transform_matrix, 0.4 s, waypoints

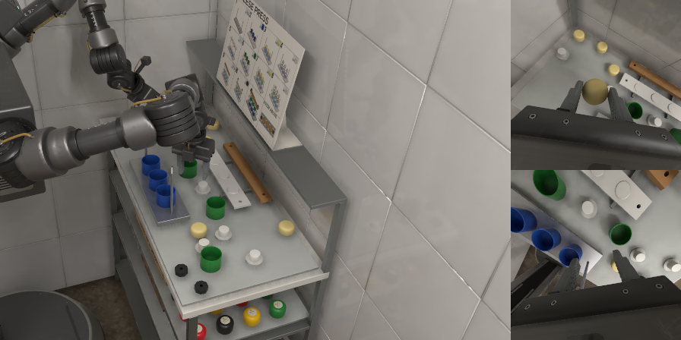R 531 -219 158, 6 7 -100, 72 -70 0, 61. L 552 109 196, 65 20 -73, 29 -96 -1, 46. Base. Camera -50 -1458 1219, 43 67 -60, 88 -47 9
right matrix: 0.695 0.716 0.062 0.531 0.713 -0.698 0.069 -0.219 0.092 -0.004 -0.996 0.158; gripper: 0.061
left matrix: 0.703 0.294 0.648 0.552 0.212 -0.956 0.204 0.109 0.679 -0.006 -0.734 0.196; gripper: 0.046
base: 0.000 0.000 0.000

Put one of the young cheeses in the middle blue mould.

right matrix: 0.697 0.717 0.015 0.512 0.716 -0.698 0.018 -0.302 0.023 -0.002 -1.000 0.127
left matrix: 0.722 -0.152 0.676 0.536 -0.107 -0.988 -0.108 0.001 0.684 0.006 -0.729 0.195; gripper: 0.044
